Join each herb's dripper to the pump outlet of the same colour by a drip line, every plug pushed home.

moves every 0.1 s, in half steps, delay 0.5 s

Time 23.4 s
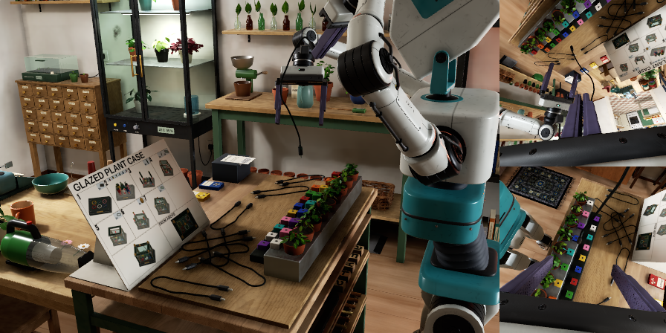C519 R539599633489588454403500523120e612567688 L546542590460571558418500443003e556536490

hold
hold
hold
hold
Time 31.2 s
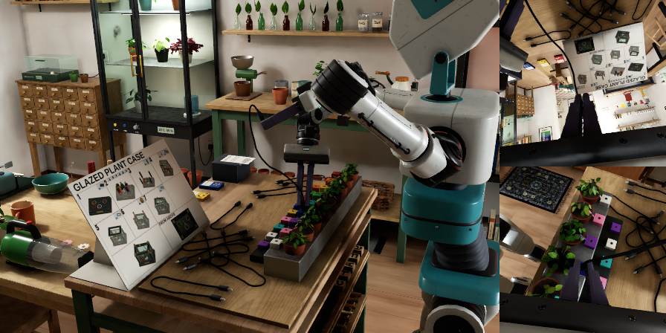C519 R539650595489586451403500523011e599587682 L512588589421550534456492410003e545544494

hold
hold
R500492500499500502510
R500492500499500502506
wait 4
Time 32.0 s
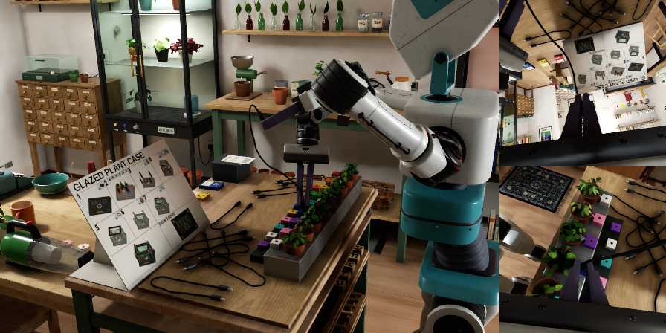C519 R539650595489587451403500522011e599587682 L512588589421550534456492410003e545544494

R503502504
R502496505
R503482511
R506470519
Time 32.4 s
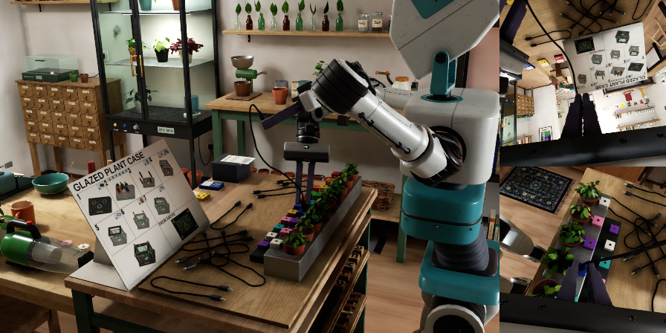C519 R539648595488586451403499523017e599586682 L512588589421550534456492410003e545544494

R508454524501500498515
R510440528499502497500
R511434526500506496500e520466513
R512430520500514491500e517456507
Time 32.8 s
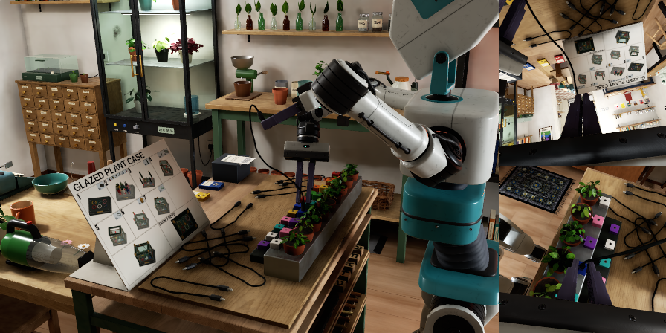C519 R539647596488586451403500523017e600586683 L512588589421550534456492410003e545544494

R509434514501522485500e510456498 L500504500
R501442507501532480500e499458488 L499510502502498501500
R488450501500538478500e489460478 L499522506501496503500
R473456499501540476500 L502534510501494503500
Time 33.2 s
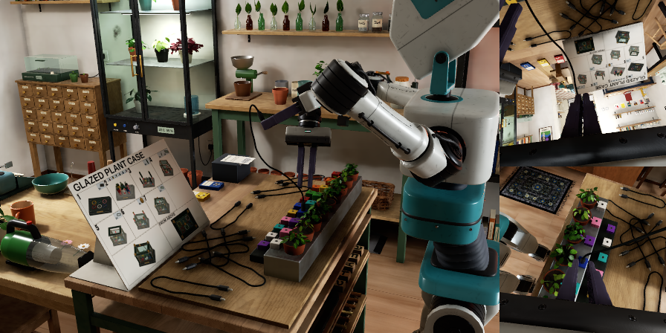C519 R541634602489586451403501525032e604580686 L512588589421550534456492410003e545544494

R462462500503542477500 L502548513503494504500
R454466501503542477500 L502560517503492506500
R451468499502542479500 L503570520503490506500e480506580
R450468501502542479500 L502572522503490506500
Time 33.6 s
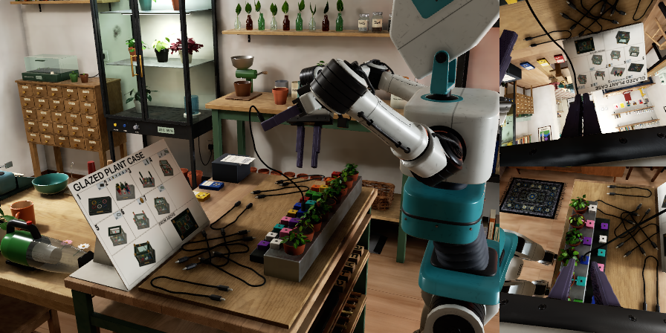C519 R541621604490588454413514546032e605571684 L512590590420549533458492410003e544544496

R451468499503538481500 L504562518503490506500
R451474494502530488500 L504552514503492506500
R456484493502520492500e475488448 L502538510503494504500
R459488487499512497500e479492455 L504528509
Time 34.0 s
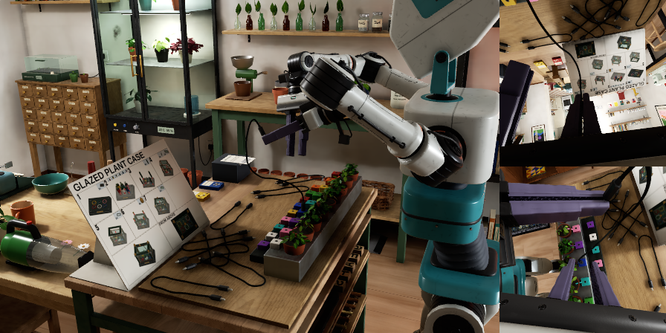C519 R532613604492591459436527572032e598564674 L512603593416545529464493407003e540545510

R463486480496508503500 L511522510498502499500
R482502491 L504506502499500502500
R490504497
hold
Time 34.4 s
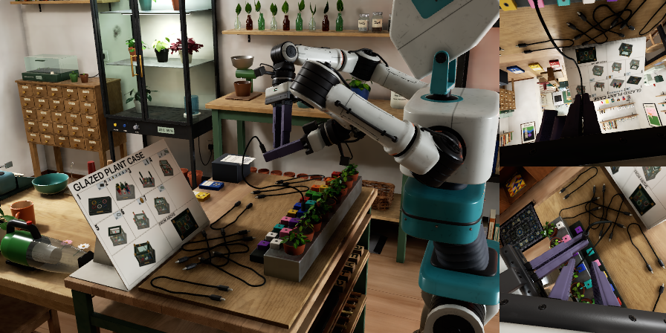C519 R522609604496593464458531585032e591561662 L512614596411540524472495404003e537550524

hold
hold
hold
hold
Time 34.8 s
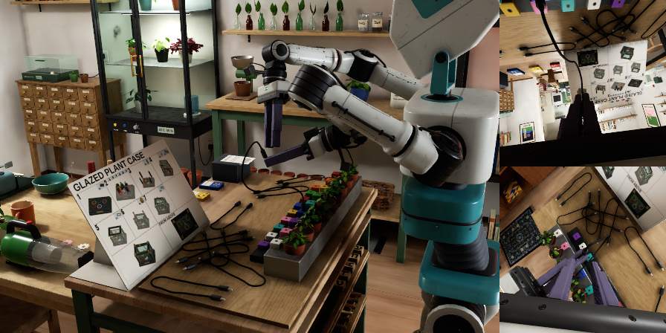C519 R517607602494592462460532586032e589561656 L513617597412540524471494404003e536551527

hold
R500502500
hold
hold
hold
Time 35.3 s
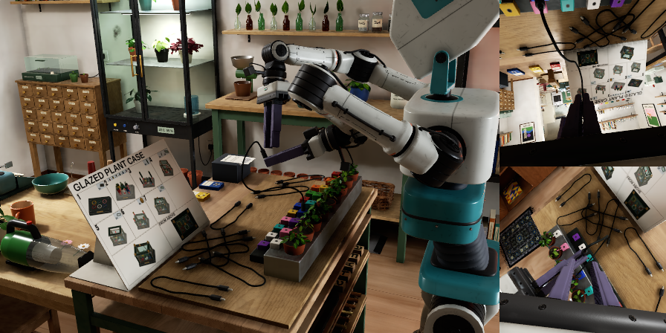C519 R517607602493592462460532586032e589561657 L513616597412540524471494404003e536551527

R493504496
R485506490497500501500
R477508483
R472510481
R476510485
R485506490
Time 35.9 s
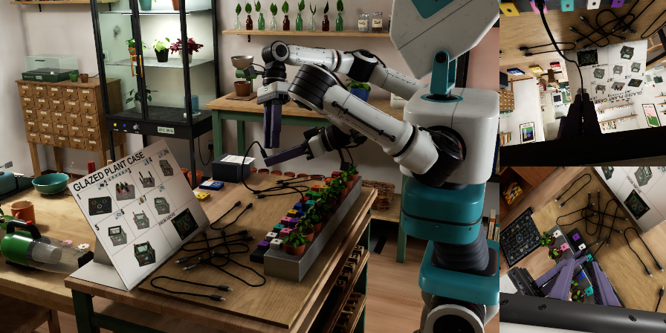C519 R517608602493592462460532586032e588561656 L513616597412540524471494404003e537551527

hold
R498500499
R499500502500500500468
hold
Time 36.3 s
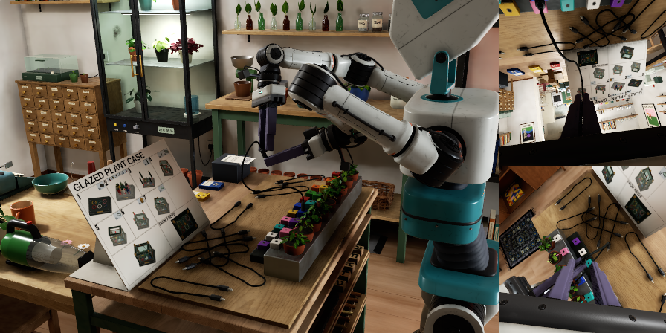C519 R512610598493592461460533585032e585564649 L513616597412540524471494404003e537551527

hold
hold
hold
hold
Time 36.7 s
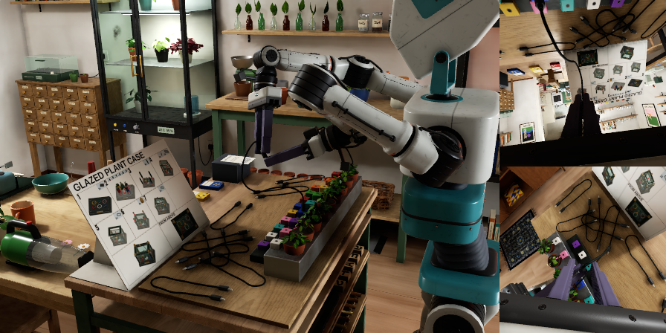C519 R510610597493592461460533586032e584564648 L513616597412540524471494404003e537551527

hold
hold
L500500500500500500521
hold
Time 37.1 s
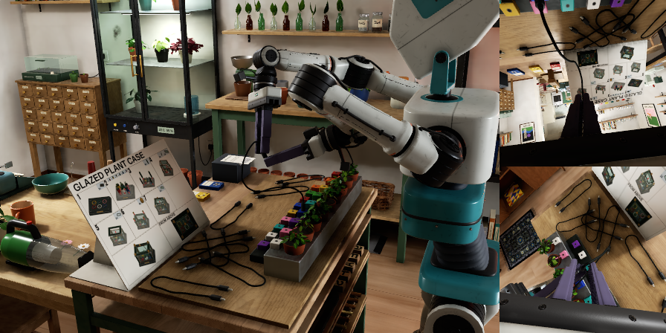C519 R510610597493592461460533585012e584564648 L513616597412540524471494404003e537551527

hold
hold
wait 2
R498498499 L502498501
R497496501 L507496499
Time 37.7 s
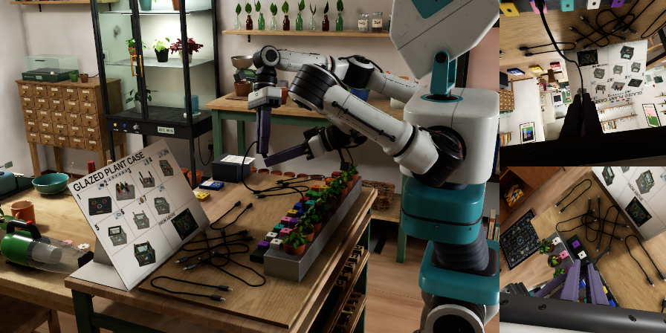C519 R510610597493592461460533585011e584564648 L513616597412540524471494404025e536551527

R498492504 L514494496
R499490506 L522490493
R502490517499498502500 L521486486501498498497
R510494537500492504500 L508484477503498495500
R517502561500486509500e524496565 L483482464505496487500
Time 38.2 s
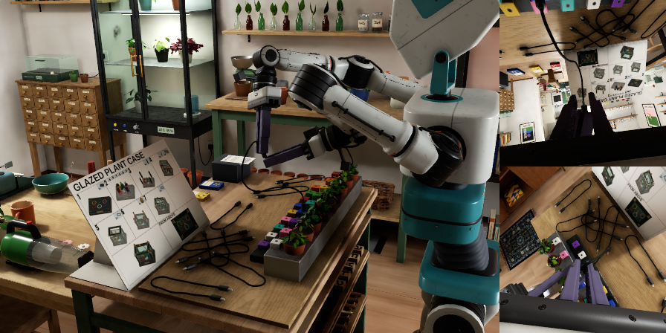C519 R510610597493592461460533586011e584564647 L514616597412540524471494404024e537550527

R528510580501478512500e537502585 L456482450508492477500
R536516591501472516500e544510596 L435484439511488470500
R540524591501468516500e551520592 L424484435514484465500
R543532586500466518500e554526587 L418486432515482463500
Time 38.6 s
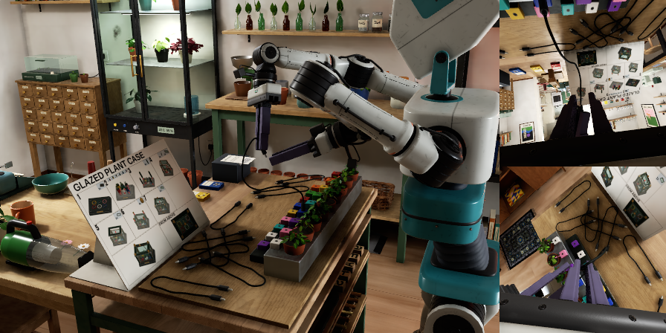C519 R511608602493592461457532584011e585564651 L517613594412542524472495404021e538548524

R546540583501466519500e559530581 L418494432513480462500
R545550573504468518500 L416508436512478461500
R542562558504468518500 L416522440511478463500
R533574536501468519500 L416534440508476463500
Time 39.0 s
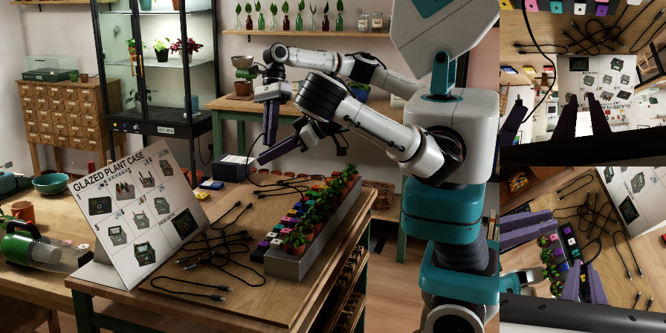C519 R518611621489591459438526574011e595566671 L504609581422558521481509402021e539553496

R528588515501470519500e537546538 L416542440506474463500
R523596499503474515500 L417546443505474464500
R522598489502480513500 L416548444504472466500
R521588482503488508500 L425554449503470465500
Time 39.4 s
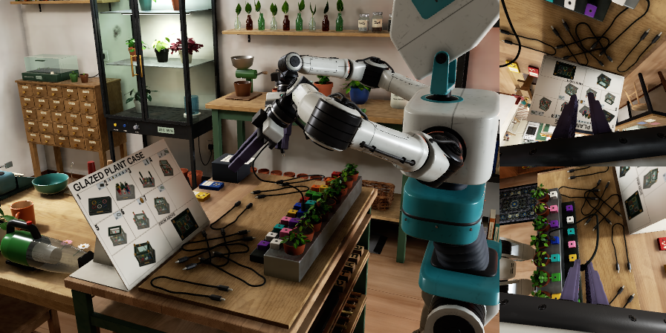C519 R528623637486590458418513556011e608574688 L485611567440578516501521402021e541561482

R519570476 L442566460500470466500
R518546471500498500500e504512502 L459580474498472470500
R516526470 L475596487496476473500
R511512474 L486604497497482480500e476542558
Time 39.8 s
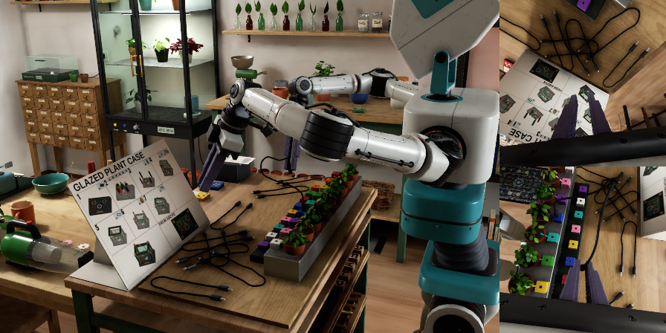C519 R534643638484589456407502538011e615585694 L467621554462592510527521406021e536566486

R508506484 L490602502498488490500
R505502491 L493590501497494496500
L493572501498498499500
R501500498 L496550500
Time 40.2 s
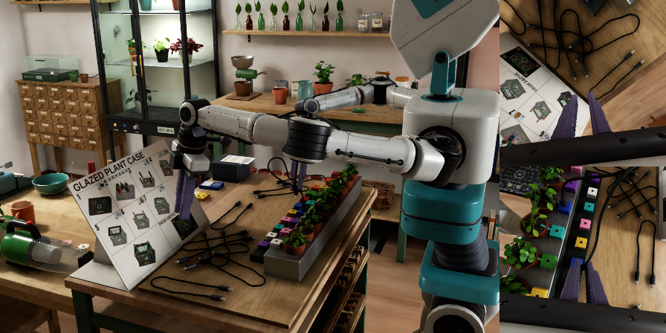C519 R538655632483588456406500535011e616589695 L457639548485599504550511414021e529573501

L500528500
L500512500
hold
hold
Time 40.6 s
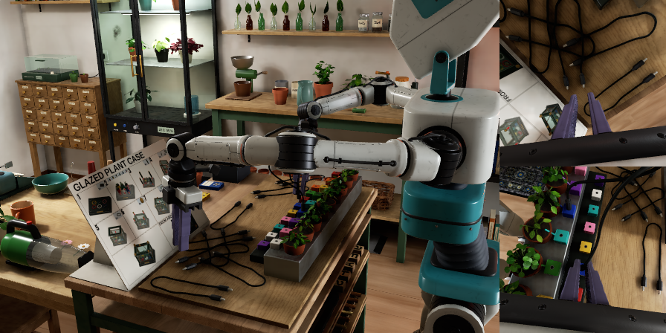C519 R539656629484589456407500536011e615589695 L456659548491600502555507417021e526583508

L500500500
L500500500
R500502500
R498508499
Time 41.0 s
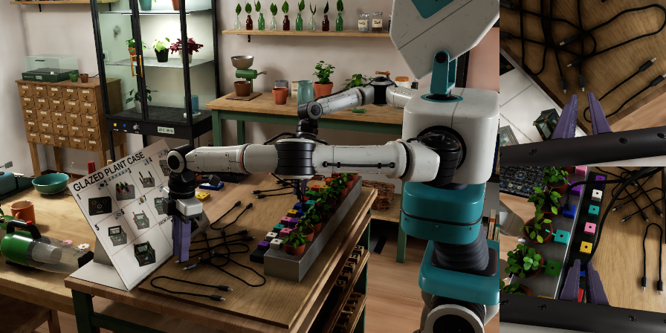C519 R539655629484589456407500536011e615589695 L456663548491600502555507417021e526584508

R498512499
R500514500
R500512500
R500512500
R500512500
hold
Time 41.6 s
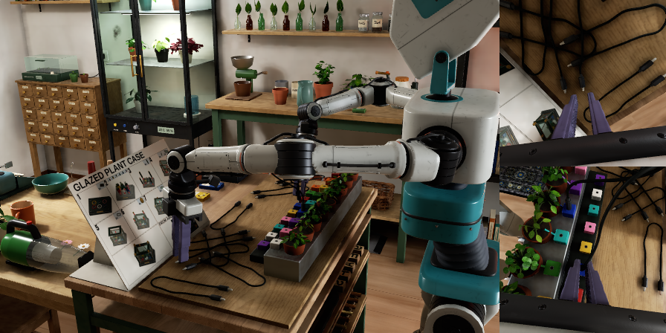C519 R539657629484589456407500536011e615590695 L456663548490600502555507417021e526584508

hold
R500516500 L497508501
R500522500 L498516499
R498522499 L498528499500498500500
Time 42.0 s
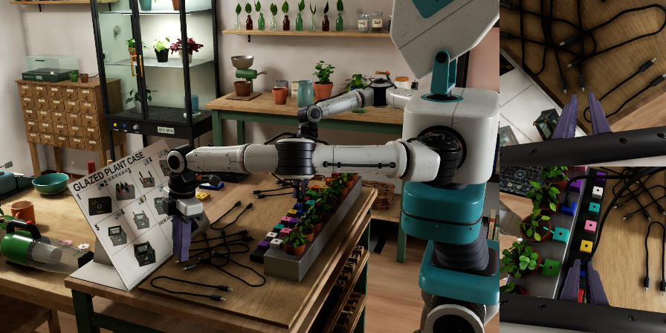C519 R539658629484588456407500535011e615590695 L456663548490600502555507417021e526584508

R498524499 L498536499
R498528499 L497536501
R498530499 L497528501
L497520501
L497514501
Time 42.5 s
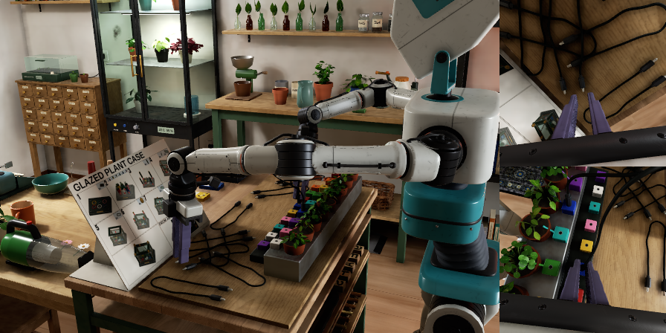C519 R539659629483588456406500535011e615591695 L456665548490600502555507417021e526586509

R500516500
R499508502
hold
R500506500
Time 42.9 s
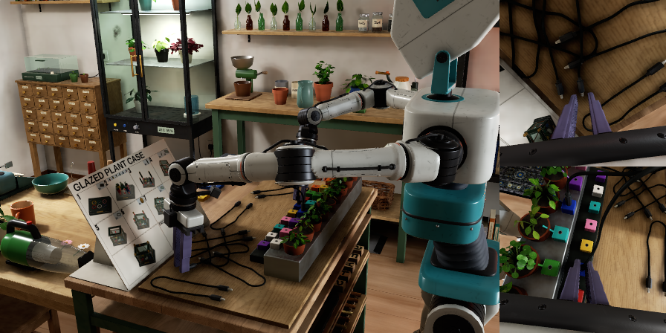C519 R539660629483588456407500535011e615592695 L456672548490600502556507417021e525589510

hold
hold
R499502502
R499498502500500500510 L498502499500500500478
